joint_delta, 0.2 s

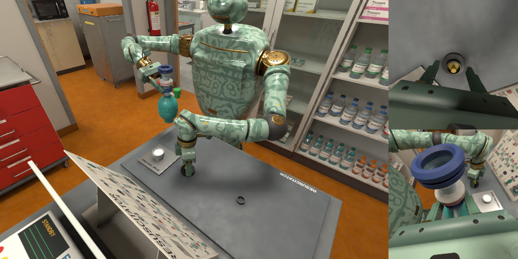R joints 99 61 -86 123 -64 51 -58, 409 -78 263, -3 86 -50, 100 4 0, 45. L joints 76 29 -72 89 108 -116 53, 529 144 43, 0 0 -100, 66 75 0, 64. Torso joints 288. Base. Camera 925 489 625, -62 -49 -61, -63 77 2

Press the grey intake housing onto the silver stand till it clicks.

R500501501500501500499493 L535479495492541471498500 B500500500
